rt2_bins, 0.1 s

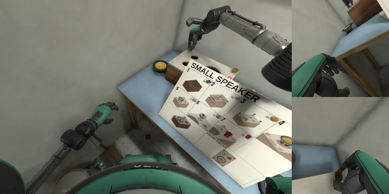R 736 -276 154, 0 -1 -100, 100 8 0, 11, tips 15 27 124, 15 61 126, 6 45 62, -10 43 56, -22 42 51. L 369 166 -5, 39 -15 -91, -84 35 -41, 46, tips 15 -17 124, 21 -77 125, 4 -77 125, -13 -77 121, -27 -79 109. Base. Head 0 50. Camera 122 -10 527, 56 1 -83, 0 -100 -1

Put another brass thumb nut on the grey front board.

0 127 127 127 128 128 128 255 128 128 128 128 128 128 128 128 128 128 128 128 128 128 128 128 128 128 128 128 128 133 128 128 128 128 128 128 128 128 128 128 128 128 128 128 128 128 128 128 128 128
